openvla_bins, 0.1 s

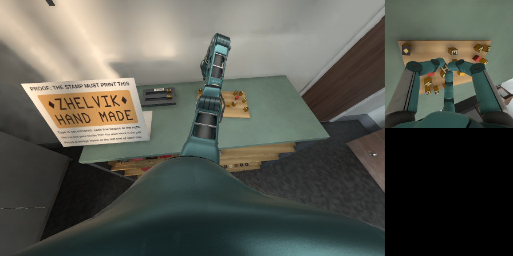R 130 -248 731, 35 42 84, 83 28 -48, 13, tips 0 -19 152, 5 3 146, -17 10 152. Base. Camera 599, 0 -51 -86

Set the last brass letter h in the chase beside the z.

107 129 126 125 136 136 1 128 128 128 128 128 128 128 128 128 128 128 128
